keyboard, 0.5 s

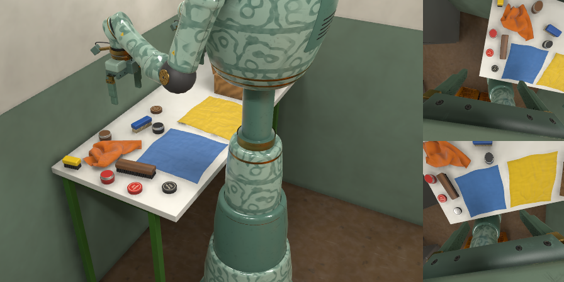R -69 726 1509, 0 100 0, 48 0 88, 110. L -267 693 1266, 0 100 0, 48 0 88, 110. Base. Camera 1075, 0 57 82, 100 0 0

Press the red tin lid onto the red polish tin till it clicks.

B 0 11 0.0
